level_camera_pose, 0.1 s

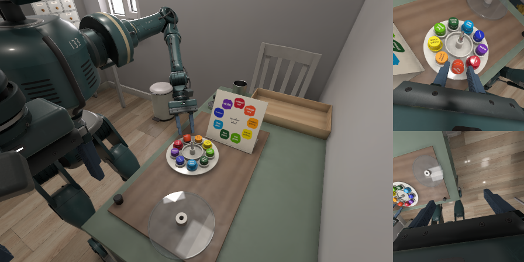R -175 228 127, 0 100 0, -49 0 -87, 110. L -39 501 593, 15 73 -66, -97 -1 -23, 39. Base. Camera 566, 0 64 76, 100 0 0
R456557282500600500451500413110 L490625398515573434403499477039 B500500500

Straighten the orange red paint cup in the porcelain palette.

L491629397515572432403499477039
